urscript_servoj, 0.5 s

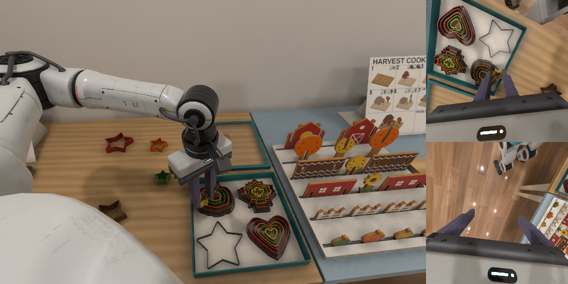R joints 155 78 -118 118 -61 115 -102, 300 -369 324, 0 0 -100, 56 83 0, 128. L joints 90 67 -96 127 -94 85 -43, 358 275 84, 1 1 -100, -97 22 0, 29. Torso joints 398. Base. Head 40 40. Camera 135 55 527, 58 49 -64, 65 -76 0
servoj([2.7032, 1.3528, -2.0537, 2.0513, -1.0586, 2.0137, -1.7861]) # right
rq_move(0) # right
servoj([1.5711, 1.1774, -1.6819, 2.2124, -1.6475, 1.4884, -0.7588]) # left
rq_move(198) # left
set_torso([0.398])
set_base([0.000, 0.000, 0.0000])
set_head([0.7013, 0.6992])

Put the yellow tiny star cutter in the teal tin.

servoj([2.7019, 1.3560, -2.0551, 2.0570, -1.0610, 2.0104, -1.7844]) # right
servoj([1.5182, 0.9405, -1.7048, 2.3079, -1.7098, 1.4587, -0.6414]) # left
rq_move(214) # left
set_torso([0.400])
set_head([0.7003, 0.6991])
